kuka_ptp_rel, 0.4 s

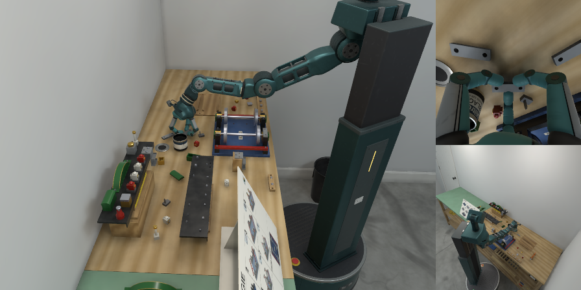R joints -62 55 43 15 -61 156, 350 570 11, 0 0 -100, -12 -99 0, 22, tips 0 -18 135, 15 9 135, -19 11 136. Torso joints 631. Base. Camera -841 1035 854, 72 -38 -58, -46 -89 1

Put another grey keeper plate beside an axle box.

PTP_REL {A1 0.01, A2 -0.01, A3 -0.13, A4 0.02, A5 0.12, A6 -0.04}
GRIP(7.2)
SET_torso({t1 30.6})
